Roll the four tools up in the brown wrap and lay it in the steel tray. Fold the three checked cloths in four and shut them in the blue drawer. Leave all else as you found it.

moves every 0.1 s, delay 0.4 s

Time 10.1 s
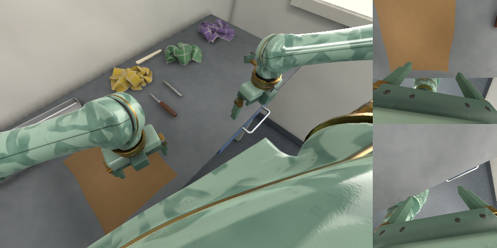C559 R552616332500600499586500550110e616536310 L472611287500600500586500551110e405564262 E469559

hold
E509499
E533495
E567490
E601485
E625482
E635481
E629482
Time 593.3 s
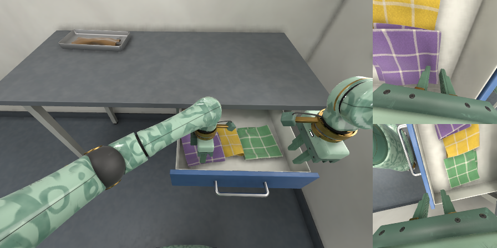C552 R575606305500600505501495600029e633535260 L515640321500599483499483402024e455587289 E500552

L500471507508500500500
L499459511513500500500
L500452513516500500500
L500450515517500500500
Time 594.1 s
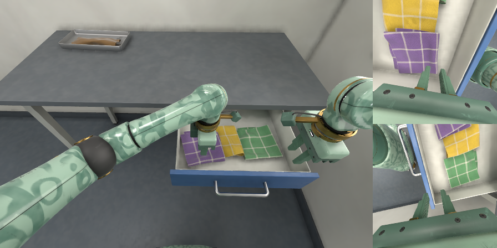C552 R575606305500600505501495600029e633535260 L515623323501600497499497400024e451583294 E500552

hold
hold
R488503492 L490489502500500500504
R475508485500500500503 L479478505500500500508e482488508
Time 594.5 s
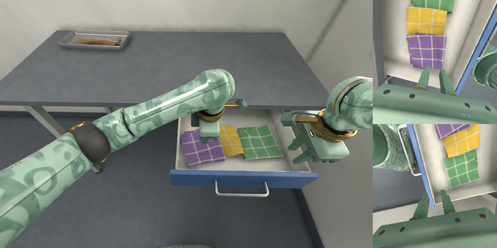C552 R575606305500600505501495600029e633535260 L515613327500600508499508400024e449576298 E500552

R468510480 L470473507e474484510
R468510480501501500500 L467474507500500500504e471483509
R469511480 L463479506e467485506
R469513481 L460484505500500501505e463485504
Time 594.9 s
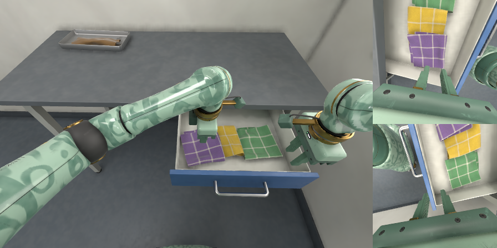C552 R572607303500600505501495600030e632536261 L512610327500600509499509400032e447576299 E500552

R470516482 L458488505
R472518484500500500503 L457490504499500500504
R474519486 L457491504
R477522487502500500500 L457493503499500500504
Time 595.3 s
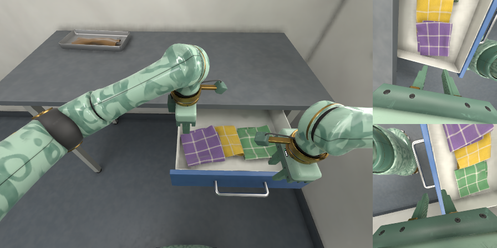C552 R559612295500600506502494600032e627537272 L498601330501600509499509400041e435570302 E500552

R485531491507500500500 L457493504e467496489
R493539494513500500500 L457493504500500501505e469497488
R498535498517500500500 L458492504500500501500e470497487
R500526501518500500500 L459492503500500501503e471496486
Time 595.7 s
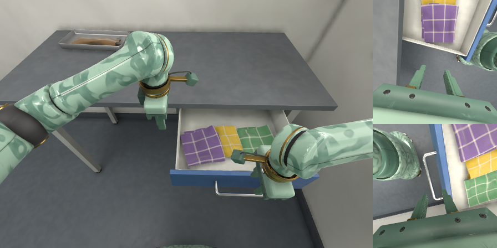C552 R547619289501600507502493600035e618542284 L481597332501600509499509400049e419565301 E500552

R501517503517500500500 L460493503e474495486
R501513504517500499500 L463494503499500500503e476496486
R501509504518500499500 L468494503e481497488
R501507505518500499497 L474495502
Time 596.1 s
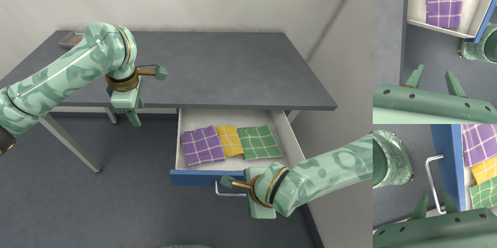C552 R544633287501597525502475597035e612555287 L463593334501600509499509400057e406564296 E500552

R501505504517500500500e499525485 L484497501
R501503504517500500495e501527480
R502502504518500499500
R502501503516500499500
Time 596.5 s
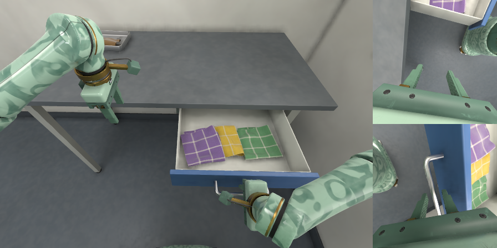C552 R544639288501588548502452588035e609566285 L449591335501600508499508400060e396563290 E500552

R500500502510500499500
R500500500504500500500
hold
hold
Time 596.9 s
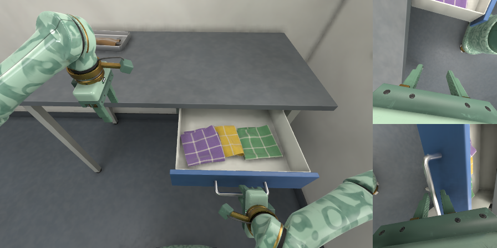C552 R544640290502574567502433574028e608577278 L446591335500600508499508400060e393562289 E500552

R500499500500500500472
hold
hold
hold
